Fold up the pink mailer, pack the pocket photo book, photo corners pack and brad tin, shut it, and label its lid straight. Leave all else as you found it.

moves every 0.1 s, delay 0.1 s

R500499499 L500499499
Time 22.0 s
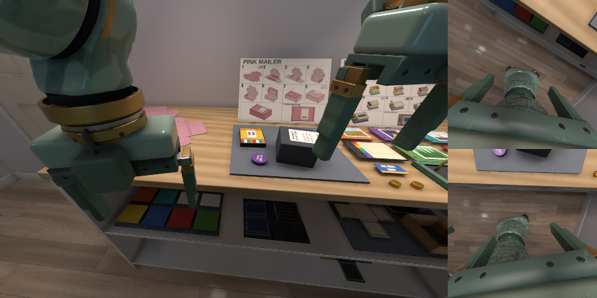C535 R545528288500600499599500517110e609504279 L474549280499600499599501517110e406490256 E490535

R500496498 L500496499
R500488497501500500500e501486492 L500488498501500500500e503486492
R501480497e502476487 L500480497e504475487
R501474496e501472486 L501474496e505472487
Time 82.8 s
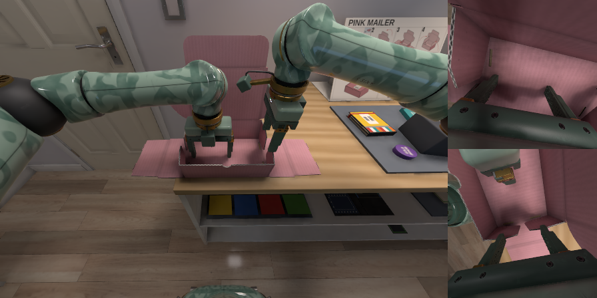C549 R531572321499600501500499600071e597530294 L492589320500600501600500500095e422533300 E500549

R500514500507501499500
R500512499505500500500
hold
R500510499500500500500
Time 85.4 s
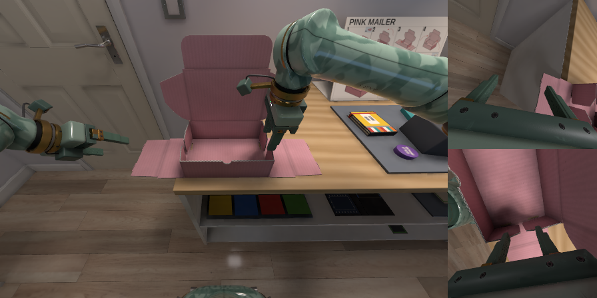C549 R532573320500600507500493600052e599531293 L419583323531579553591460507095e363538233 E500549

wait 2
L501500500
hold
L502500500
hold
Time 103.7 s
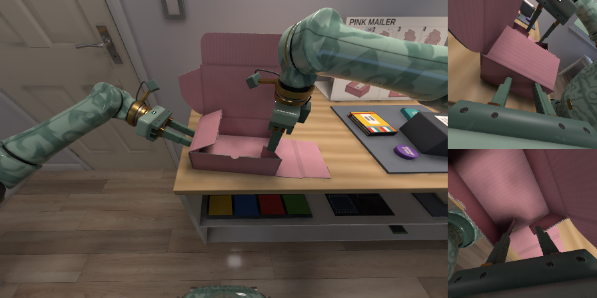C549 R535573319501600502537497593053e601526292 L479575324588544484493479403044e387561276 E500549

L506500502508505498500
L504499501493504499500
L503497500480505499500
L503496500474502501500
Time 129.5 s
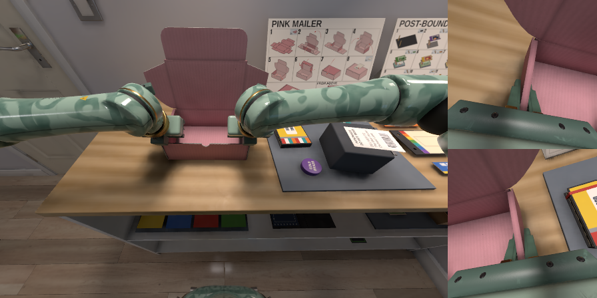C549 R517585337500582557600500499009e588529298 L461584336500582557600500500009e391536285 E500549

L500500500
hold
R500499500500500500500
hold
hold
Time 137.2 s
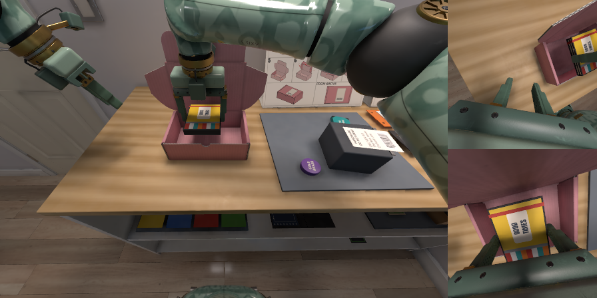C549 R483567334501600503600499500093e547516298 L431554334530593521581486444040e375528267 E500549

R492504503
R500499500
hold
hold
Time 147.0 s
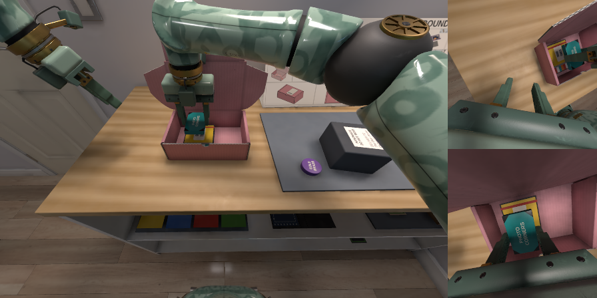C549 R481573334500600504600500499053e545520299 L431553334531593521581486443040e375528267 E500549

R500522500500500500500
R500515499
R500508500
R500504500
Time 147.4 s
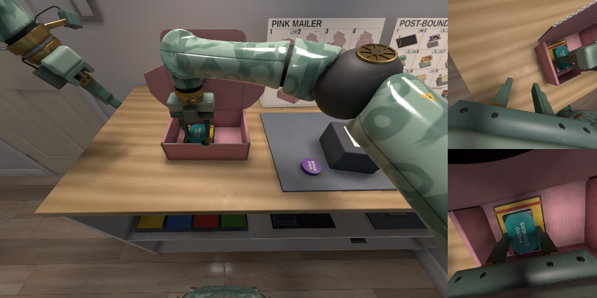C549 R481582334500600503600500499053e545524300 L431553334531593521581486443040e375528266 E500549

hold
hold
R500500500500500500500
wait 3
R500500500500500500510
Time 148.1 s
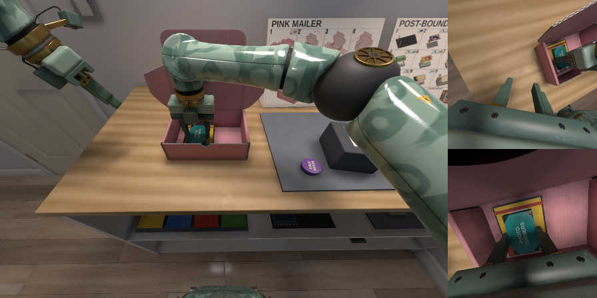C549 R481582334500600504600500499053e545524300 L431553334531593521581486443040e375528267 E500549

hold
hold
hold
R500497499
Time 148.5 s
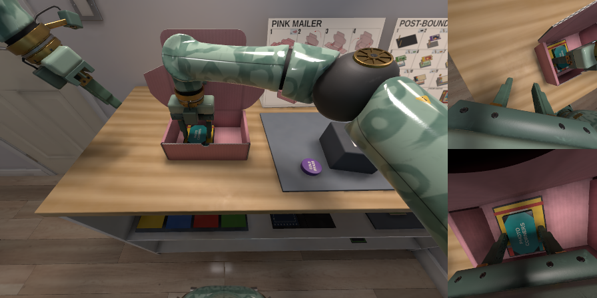C549 R481583334500600504600500499063e545525300 L431553334531593521581486443040e375528266 E500549

R501484498
R501467496
R500457492
R502457488
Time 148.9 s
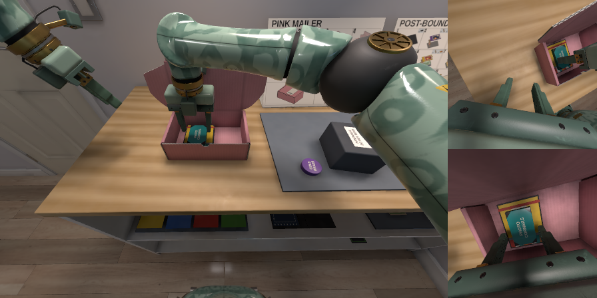C549 R481571333500600504600500499063e546517299 L431553334531593521581486443040e375528266 E500549

R519472490502500499500
R542488494504500499500
R556497497506500500500
R559498497506500500500
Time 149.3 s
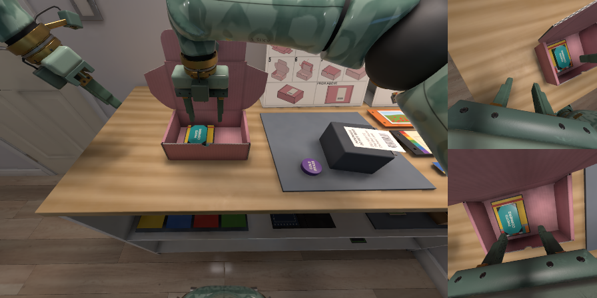C549 R495563330500599510600500499063e563511298 L431553334531593521581486443040e375528266 E500549

R559498496506500500500
R558498496506500499500
R558499497506500499500
R559499497506501499500
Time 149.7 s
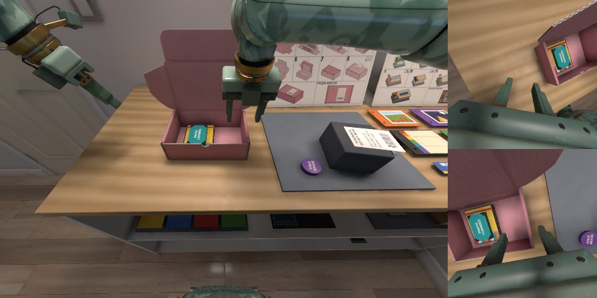C549 R520562329500598520600500500063e588510293 L431553334531593521581486443040e375528266 E500549

R558498495506502499500
R558498493507504499500
R553499485505512499500e542506471
R546500475503523499500e532496471
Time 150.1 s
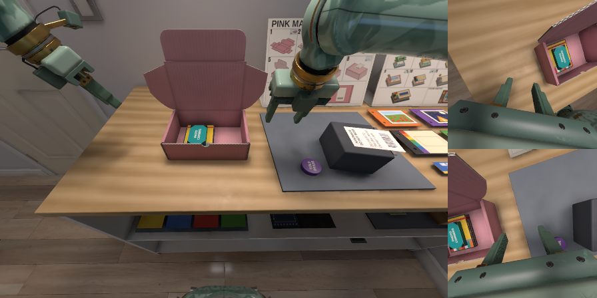C549 R544561325502596529600501491063e609513281 L430553334531593521581486443040e375528266 E500549

R537501468501530499500e520486474
R527501465500532500500e512483478
R520509466499531500500e507487485
R517517470499528499500
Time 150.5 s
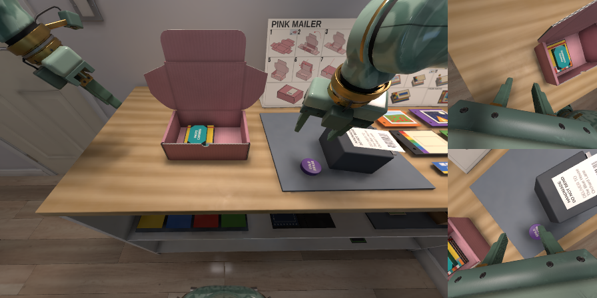C549 R557563312515595527586501449063e616507272 L431553334531593521581486443040e375528267 E500549

R511514481499518499500
R505506491499508500500
hold
hold
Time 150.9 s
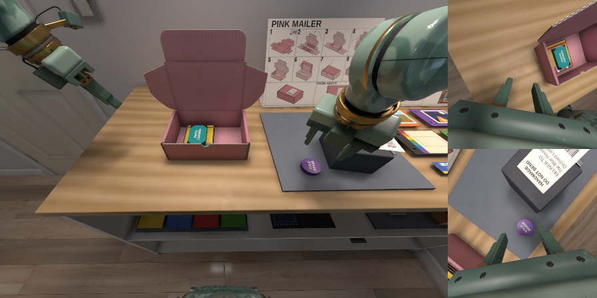C549 R560566307520595523576500435063e617506270 L431553334531593521581486443040e375528266 E500549

R501522500500500500512
R503543501
R503547500
R501537499500499500500
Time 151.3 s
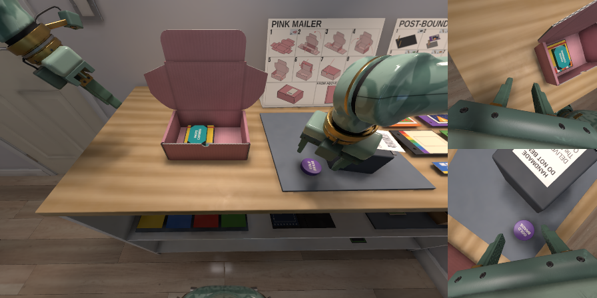C549 R561580307520595523576500435075e617514273 L431553334530593521581486443040e375528266 E500549

R500521499
R500506499
hold
hold
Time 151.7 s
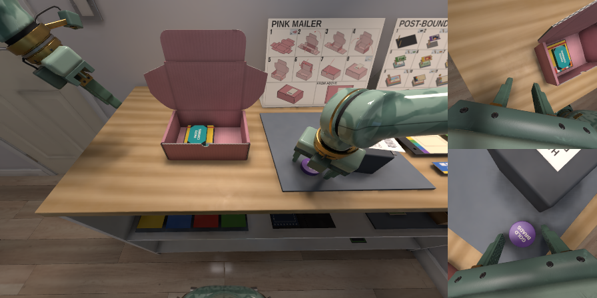C549 R561586307520595523576500435075e618517275 L431553334531593521581486443040e375528266 E500549

R500500500500500500460
R500500500500500500460
R500500499500500500460
R500499499500500500490
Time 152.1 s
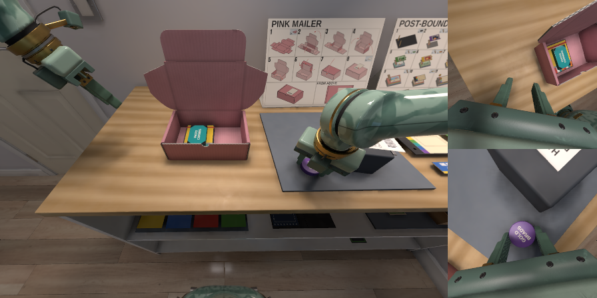C549 R561586307520595523576500435049e618517275 L431553334531593521581486443040e375528266 E500549

R500499499500500500490
R500499500500500500490
hold
R500500499
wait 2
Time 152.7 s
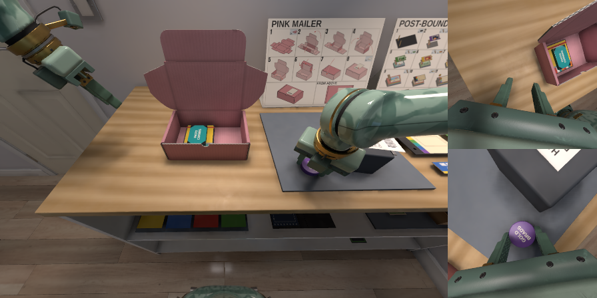C549 R561586307520595523576500435049e618517275 L431553334531593521581486443040e375528266 E500549

hold
R500490500
R500477500
R500460500
R498448502500497500500
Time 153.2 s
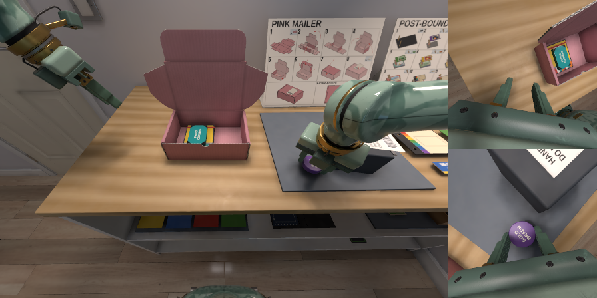C549 R561579307520595523576500436049e618512272 L431553334531593521581486443040e375528266 E500549

R491453514500486500500
R483467527500474499500
R478483535501468499500
R473494536501466500500
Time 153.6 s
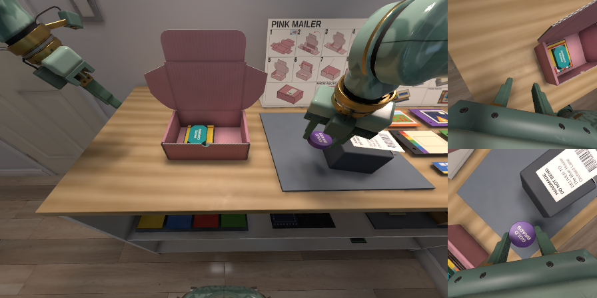C549 R556562315513595527591499458049e615509274 L431553334530593521581486444040e375528267 E500549

R463499533501470500500e481517528
R452500528502476500500
R443502518501486500500
R439502509501495501500
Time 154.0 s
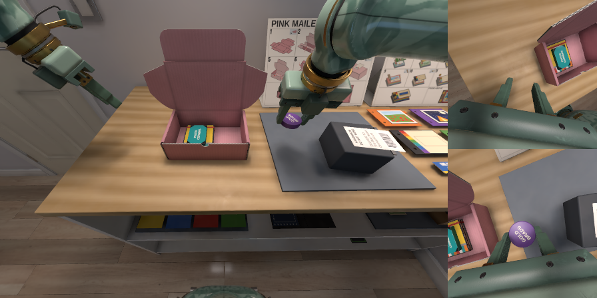C549 R538561328502595530600499497049e602512286 L431553334530593521581486444040e375528266 E500549

R438502505
R440504505501499501500
R445511509
R454517511
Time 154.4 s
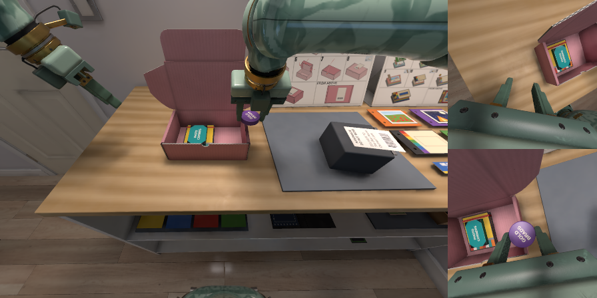C549 R512563331501595531600499499049e579510296 L431553334530593521581486444040e375528267 E500549

R474513508
hold
R499501499
hold
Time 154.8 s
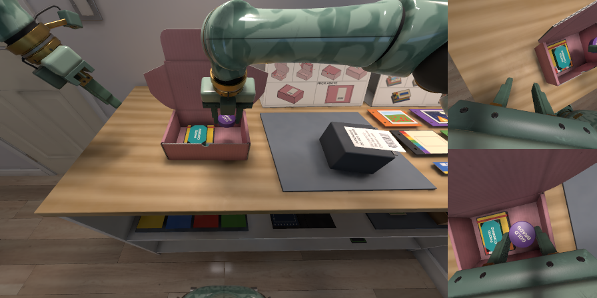C549 R503567334500595531600500499049e573513298 L431553334530593521581486443040e375528266 E500549

hold
hold
R501516499
R501532499e502522506
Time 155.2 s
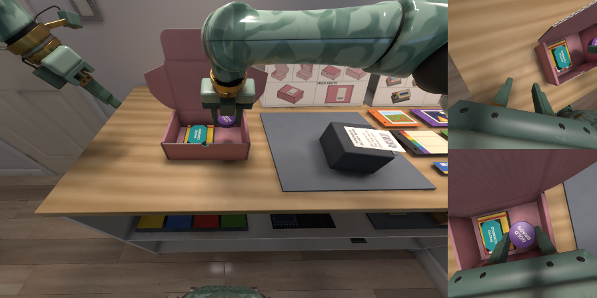C549 R503568334500595531600500499049e573514298 L431553334531593521581486443040e375528266 E500549

R501540500e501528507
R500539500
R500526500500500500500
R500512499
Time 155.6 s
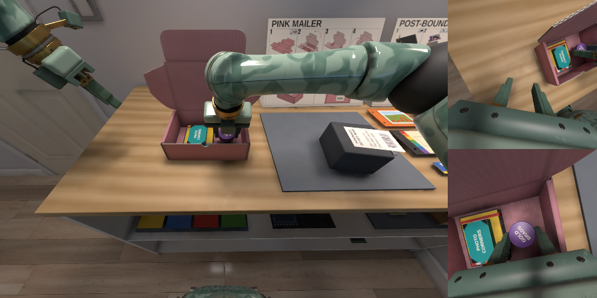C549 R503585334500595531600500499049e573524301 L431553334531593521581486443040e375528266 E500549

R500503499
hold
hold
R500500500500500500510
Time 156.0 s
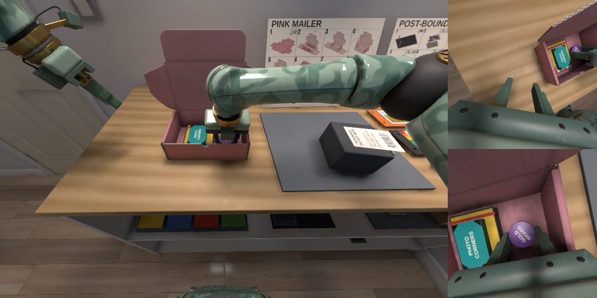C549 R503587334500595531600500499049e573525301 L431553334531593521581486443040e375528266 E500549

hold
R500499499
hold
hold
hold
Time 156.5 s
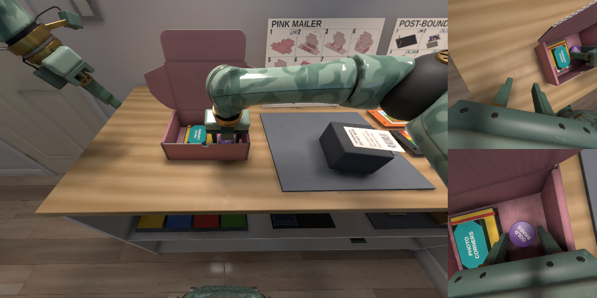C549 R503587334500595531600500499059e573525301 L431553334531593521581486443040e375528266 E500549

R500497499 L500497499
R500492499e499490497 L500491498e501494499
R501484499501500500500e498481494 L500484498e502488498
R500477498e498476492 L500478497501500500500e504483498
R500474498e498474491 L500474498e504480498
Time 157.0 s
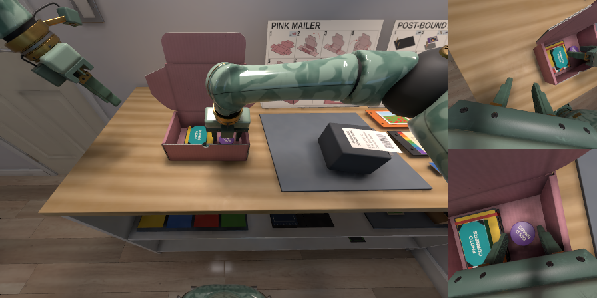C549 R503586336500595532600500499059e572521300 L431552335531593521581486443040e376527268 E500549

R500476499e498476491 L500476499e505479498
R501478500e498478492 L501478499e505479498
R500481500e498480492 L500480499e504480497
R500479499e498479492 L500479500e504479497
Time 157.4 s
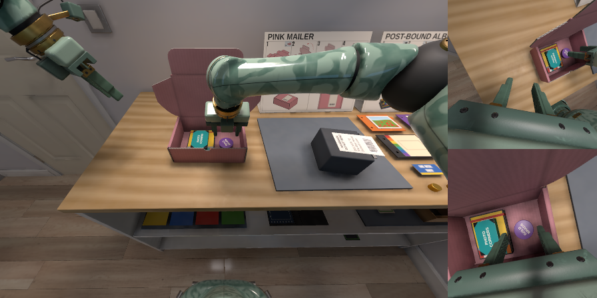C549 R503584340500595531600500499059e571521302 L431550340531593521581486443040e378527271 E500549

R500479499e498479492 L500478500e504478497
R500478500e498479492 L500478499e504478497
R500478500e498479493 L500478499e504478497
R500480500e498481494 L500480500e504480498
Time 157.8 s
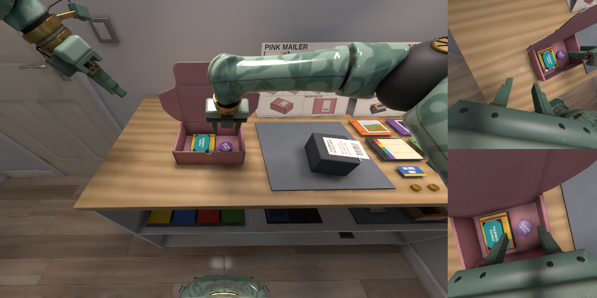C549 R503585345500595531600500499059e570521303 L430551344531593521581486443040e380527275 E500549

R500484500e498485495 L500484500e504483498
R500482500e498484494 L500483500e504482498
R500479499e498482494 L501480500500500500500e505479498
R501482499e498483494 L501483500e504480498
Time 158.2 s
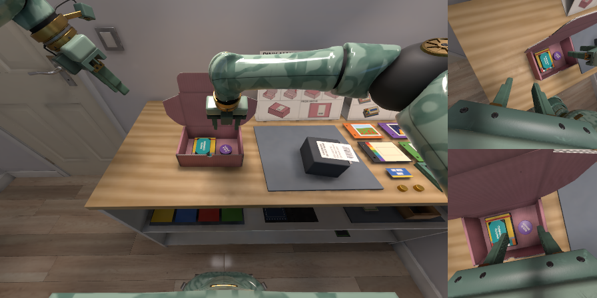C549 R503586349500595531600500499059e569522304 L430552348531593521581486443040e382528278 E500549

R501490500e498489496 L500489501e503486498
L499497501
R500500500499500500500
R500500500
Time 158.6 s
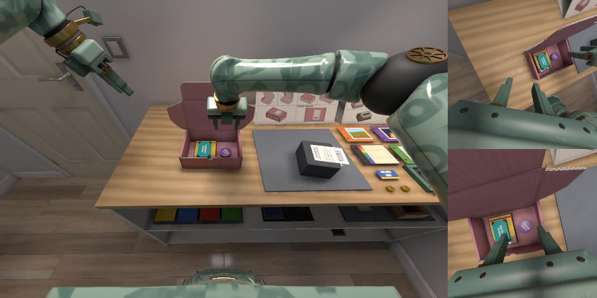C549 R503589352500595531600500499059e568526306 L430555351531593521581486443040e382531280 E500549

L501497499500500500500
hold
R503497499501499502481 L501502500500502500500
R516492497505492512500 L502517509503513499500
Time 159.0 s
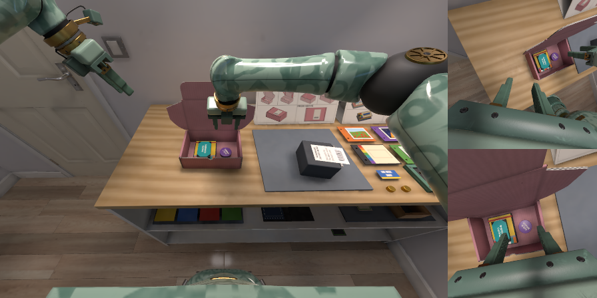C549 R503589351500595531600500499059e570526306 L431554351531593521581486443040e382530280 E500549

R531486495509484523500 L505532517506525499500
R540481493510482530500 L508539520507531499500
R541478494506485532500 L507541521507532498500
R532479499495495529500 L505541521507532498500
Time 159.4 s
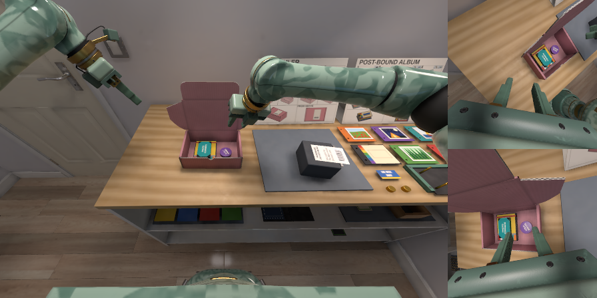C549 R516583349462585537592533521040e604537293 L432568358539591514555490417040e388541286 E500549

R522481505483505527500 L506540520508531498500
R513485509474510523500 L517534518507526498500
R508487511471512519500 L527526515505520499500
R504488511470513516500 L520514508503511500500
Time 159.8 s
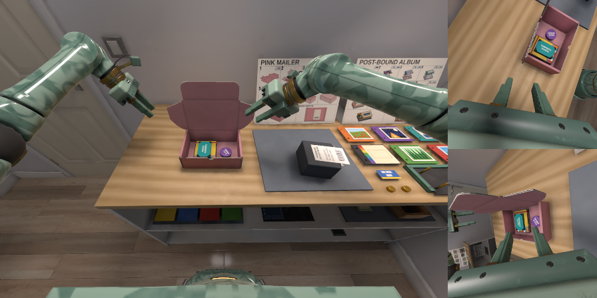C549 R525576352434573520574567499040e610541289 L438585366547588504515496401040e402548295 E500549

R502488510469513515500 L507504502
R501487510469514515500
R501488511469514514500e486507510 L500499499501500500500
R502488512469513514500e483515510 L501499500
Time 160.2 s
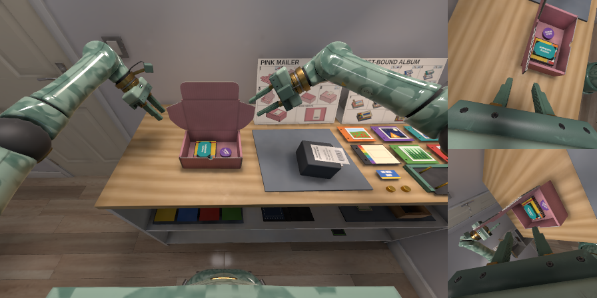C549 R526570357421562503553570452040e605542294 L442587368547588503508498400040e403549296 E500549

R501488513469513514500e482518509
R501487513469514514500e482519508
R501487513469514514500e483519507
R500487513469514515500e484517506
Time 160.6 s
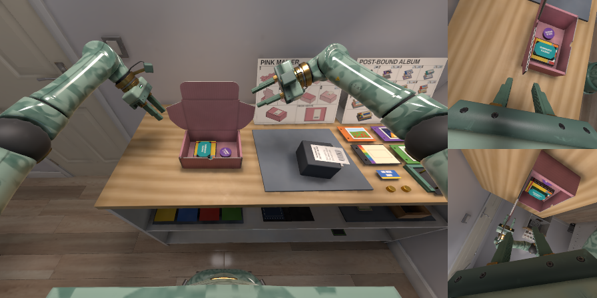C549 R526565362410544496527546415040e597550297 L442587368547588503508499400040e403549296 E500549

R498489514469514514500e483517505 L500499499
R489491514472512513500e481517504
R481495512476510511500e480517504
R485497507486507506500e488512502
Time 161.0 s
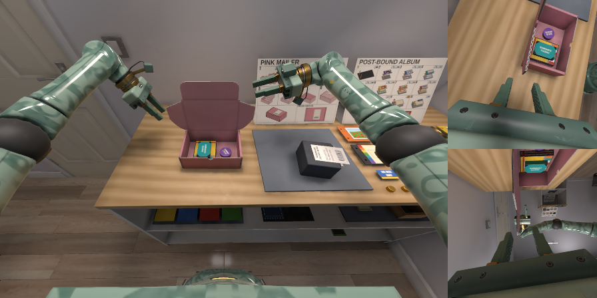C549 R524561368403526498505512401040e591555299 L442587368547588503508499400040e403549296 E500549

R495498502496503502500
hold
hold
R489503500500500500500 L508500501500501500500
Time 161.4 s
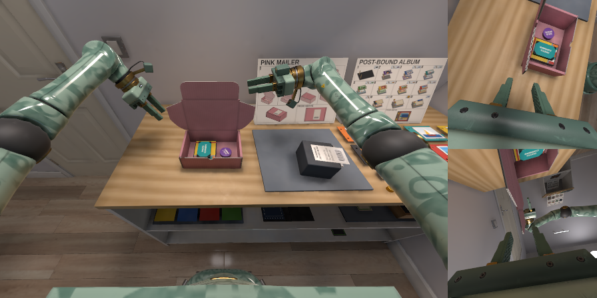C549 R521560370402521501499500400040e588558299 L442587368547588503508499400040e403549296 E500549

R478505500499500500500e485508503 L517500502500502500500
R474505500498500500500e480510504 L520499502501502500500
R476505500498500500500e481508503 L519499501
R484503499e488505502 L512499500
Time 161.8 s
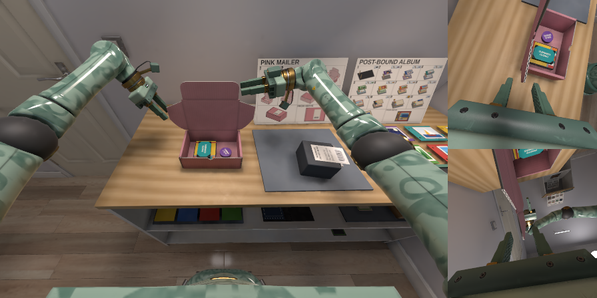C549 R512563370402521500499497400040e580561300 L448587369547588502506499400040e407549298 E500549

Re497502501
hold
hold
hold
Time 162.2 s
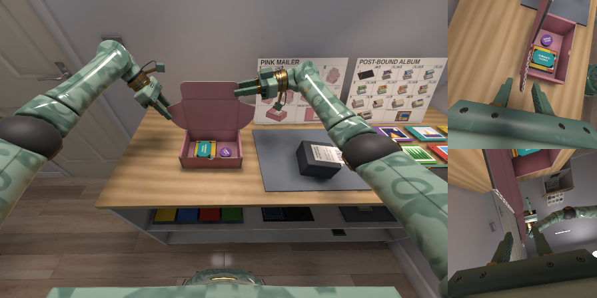C549 R509563370402521500499497400040e580562300 L450587369547588502506500400040e407549298 E500549

hold
R500500499500500500460 L500500499500501500460
hold
L500499500500500500500
R500499500
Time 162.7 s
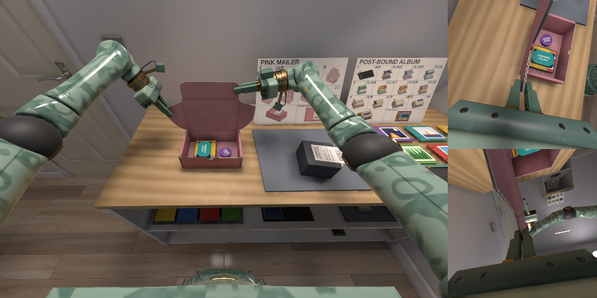C549 R509563370402521500499497400002e579562300 L450587369547588502505499400002e408549298 E500549

hold
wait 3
L500498498
hold
hold
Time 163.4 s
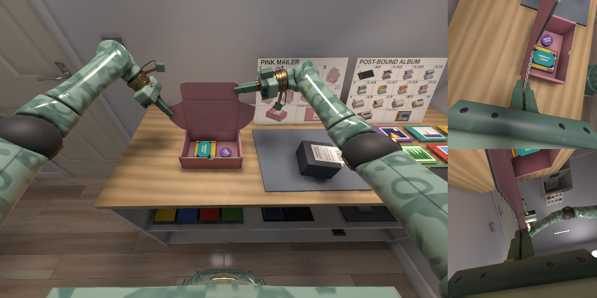C549 R509563370402521499500497400002e579562301 L450587369547588502506499400002e407549298 E500549

hold
R500501493519501500500 L501499498502501500500
R501502485538501499500 L501500497504501500500
R501504483544502499500 L501499496504501500500
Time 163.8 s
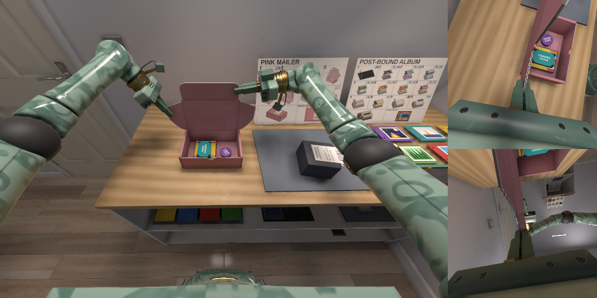C549 R509564367402520505500524403002e584568297 L451587368547588505506502400002e406550297 E500549

R500505486543501499500
R500507489542501499500 L500499497501500500500
R500508491542501499500
R500510492543502499500
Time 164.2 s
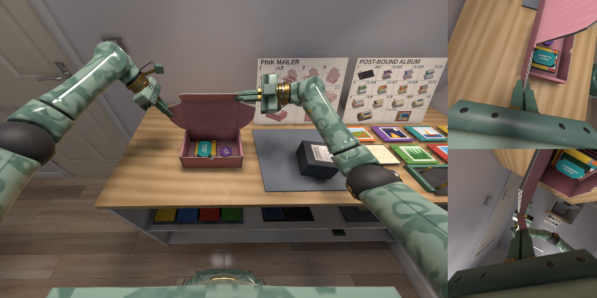C549 R509566361402513515500576435002e586581289 L451587368547588508506506400002e403551295 E500549

R500511494543502499500
R500512497544502499500
R500512499545502499500
R500513501547502499500
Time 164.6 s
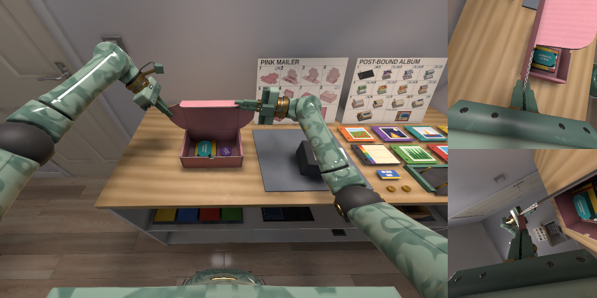C549 R509571359402502520500600493002e580591282 L451586368547588508506505400002e403551295 E500549

R500513503548503500500
R499512505546503500500
R499510506542503500500
R499506505531503500500
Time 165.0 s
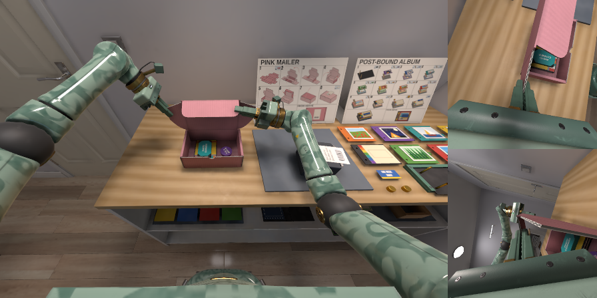C549 R509577361402488516499582557002e570594281 L451586368547588508506505400002e403551295 E500549

R499503502517502500500 L499501498500501500500
R500498495496502500500e499507493 L499501496503501500500
R500494488477502500500 L500501494507501500500
R501490484465502501500 L500501492508501500500
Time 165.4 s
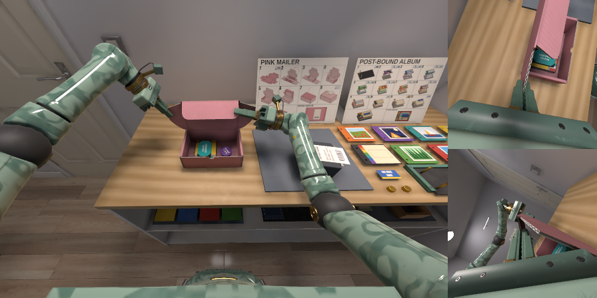C549 R509577359402490517501584555002e570596279 L450587367547587512506510401002e400553293 E500549

R501488484460501502500 L500500492508501500500
R501489487460501502500 L500501493508501501500
R501491489464501502500 L500501494508501500500
R500494493478500501500 L500501495505501500500
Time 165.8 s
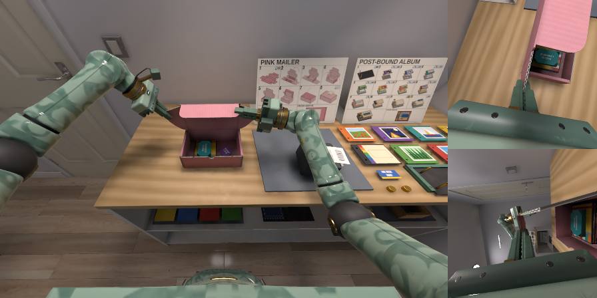C549 R509573353402501521501600500002e581596276 L450587364547586522506522403002e394556288 E500549

R500497497492500501500
hold
hold
R500499500500500501528
